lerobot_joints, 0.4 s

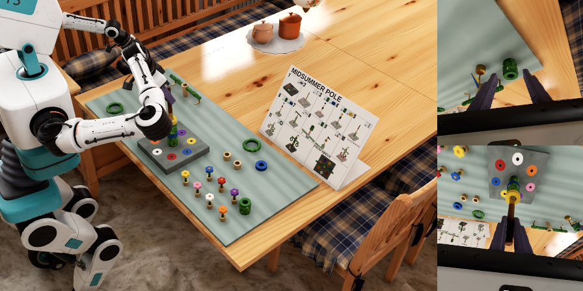R joints 112 42 -89 118 86 -87 71, 476 -131 259, 46 5 -89, -11 99 0, 15. L joints 91 60 -104 90 86 -43 8, 618 311 81, 51 -24 -82, 41 91 -1, 60. Torso joints 277. Base. Camera -152 -1432 1351, 40 62 -68, 84 -54 0
{"right_j1.pos": 111.9, "right_j2.pos": 41.5, "right_j3.pos": -89.3, "right_j4.pos": 118.3, "right_j5.pos": 85.8, "right_j6.pos": -86.6, "right_j7.pos": 71.2, "right_grip.pos": 11, "left_j1.pos": 91.4, "left_j2.pos": 60.1, "left_j3.pos": -104.2, "left_j4.pos": 90.2, "left_j5.pos": 86.3, "left_j6.pos": -42.7, "left_j7.pos": 8.4, "left_grip.pos": 47, "t1.pos": 277.4, "forward.pos": 0.0, "left.pos": 0.0, "turn_left.pos": 0.0}

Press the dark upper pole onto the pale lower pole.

{"right_j1.pos": 110.2, "right_j2.pos": 41.8, "right_j3.pos": -90.2, "right_j4.pos": 119.1, "right_j5.pos": 83.9, "right_j6.pos": -85.5, "right_j7.pos": 71.8, "right_grip.pos": 0, "left_j1.pos": 91.4, "left_j2.pos": 59.9, "left_j3.pos": -104.2, "left_j4.pos": 89.8, "left_j5.pos": 86.5, "left_j6.pos": -42.7, "left_j7.pos": 8.3, "left_grip.pos": 47, "t1.pos": 277.2, "forward.pos": 0.1, "left.pos": 0.1, "turn_left.pos": 0.0}
